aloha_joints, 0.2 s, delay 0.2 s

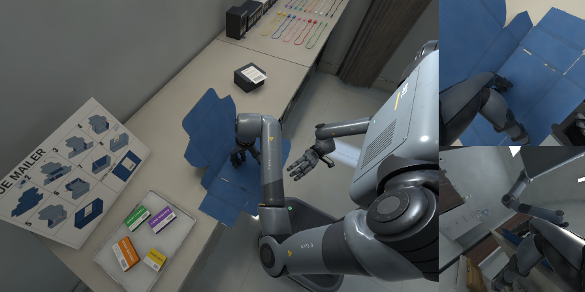R joints -29 30 -21 92 136 -68 -149, 228 -68 729, 45 75 -48, -4 56 83, 96, tips 17 -13 122, 29 106 124, 6 107 124, -18 107 121. L joints 20 20 -47 113 29 -109 50, 389 37 851, -58 11 -81, -80 13 59, 96, tips 17 13 122, 29 -105 124, 6 -106 124, -18 -107 121. Torso joints 696. Base. Camera 269 418 1565, 31 -45 -84, -85 -52 -4
[0.343, 0.357, -0.820, 1.977, 0.506, -1.894, 0.874, 1.00, 0.017, 0.013, 0.122, 0.029, -0.105, 0.124, 0.006, -0.106, 0.124, -0.018, -0.107, 0.121, -0.512, 0.518, -0.369, 1.603, 2.370, -1.178, -2.599, 1.00, 0.017, -0.013, 0.122, 0.029, 0.106, 0.124, 0.006, 0.107, 0.124, -0.018, 0.107, 0.121, 0.696, 0.000, 0.000, 0.000]

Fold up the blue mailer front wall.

[0.343, 0.351, -0.817, 1.933, 0.529, -1.880, 0.859, 1.00, 0.017, 0.013, 0.122, 0.029, -0.107, 0.124, 0.006, -0.135, 0.114, -0.018, -0.107, 0.121, -0.469, 0.522, -0.366, 1.622, 2.351, -1.137, -2.537, 1.00, 0.017, -0.013, 0.122, 0.029, 0.106, 0.123, 0.006, 0.108, 0.125, -0.018, 0.107, 0.121, 0.695, 0.000, 0.000, 0.000]
